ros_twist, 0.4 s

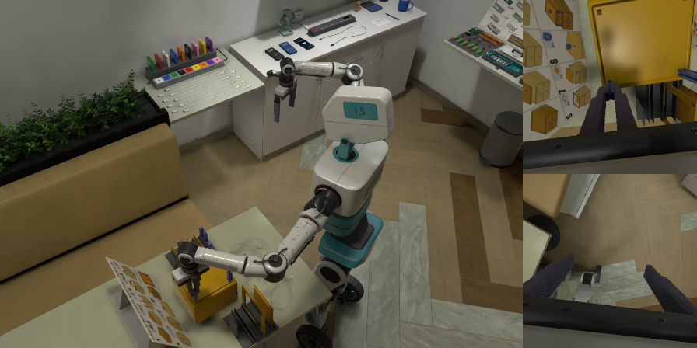R 501 -259 392, 0 0 -100, 0 -100 0, 128. L 327 679 225, 0 0 -100, -36 -93 0, 15. Base. Camera -399 1376 1906, 37 -59 -72, -84 -55 2

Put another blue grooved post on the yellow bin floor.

right_twist: {linear: {x: 0.000, y: 0.000, z: 0.000}, angular: {x: 0.00, y: 0.00, z: 0.00}}
right_gripper: {position: 0.128}
left_twist: {linear: {x: 0.001, y: -0.002, z: -0.024}, angular: {x: 0.00, y: 0.00, z: 0.00}}
left_gripper: {position: 0.000}
cmd_vel: {linear: {x: 0.000, y: 0.000}, angular: {z: 0.000}}
